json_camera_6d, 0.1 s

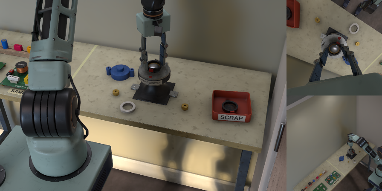R 36 -118 1392, 3 76 64, -91 29 -31, 53. Base. Camera 944, -2 -76 -64
{"arm": {"position": [0.036, -0.118, 1.392], "rotation": [0.421, 0.575, -0.701, -0.907, 0.291, -0.306], "gripper": 0.053}, "base": [0.000, 0.000, 0.000]}

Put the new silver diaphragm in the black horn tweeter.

{"arm": {"position": [0.037, -0.116, 1.393], "rotation": [0.455, 0.566, -0.688, -0.890, 0.308, -0.335], "gripper": 0.047}, "base": [0.000, 0.000, 0.000]}
